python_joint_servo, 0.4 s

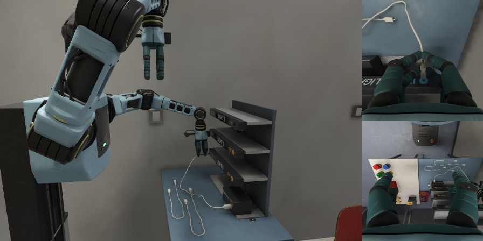R joints 150 22 -90 89 148 -110 -13, 281 -46 575, 0 0 -100, 0 100 0, 112, tips 19 -66 131, 19 66 131, -19 66 131, -19 -66 131. L joints 101 57 -117 74 100 -72 -79, 544 413 163, 5 0 -100, 4 100 0, 0, tips 19 4 131, 19 -7 132, -19 -10 131, -19 13 131. Torso joints 802. Base. Camera 264 -735 564, 14 97 -18, 99 -14 0
right.servo_j([2.618, 0.392, -1.578, 1.550, 2.576, -1.923, -0.222])
right.gripper.move(0.112)
right.move_thumb(0.019, -0.066, 0.131)
right.move_index(0.019, 0.066, 0.131)
right.move_middle(-0.019, 0.066, 0.131)
right.move_ring(-0.019, -0.066, 0.131)
left.servo_j([1.766, 1.000, -2.050, 1.287, 1.754, -1.252, -1.373])
left.gripper.move(0.000)
left.move_thumb(0.019, 0.004, 0.131)
left.move_index(0.019, -0.007, 0.132)
left.move_middle(-0.019, -0.010, 0.131)
left.move_ring(-0.019, 0.013, 0.131)
torso.move(0.802)
base.move(0.000, 0.000, 0.000)

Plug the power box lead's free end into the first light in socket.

right.servo_j([2.616, 0.392, -1.579, 1.549, 2.575, -1.923, -0.224])
left.servo_j([1.748, 0.954, -2.035, 1.216, 1.772, -1.261, -1.398])
left.move_thumb(0.019, -0.018, 0.118)
left.move_index(0.019, 0.027, 0.109)
left.move_middle(-0.019, 0.022, 0.111)
left.move_ring(-0.019, -0.018, 0.112)
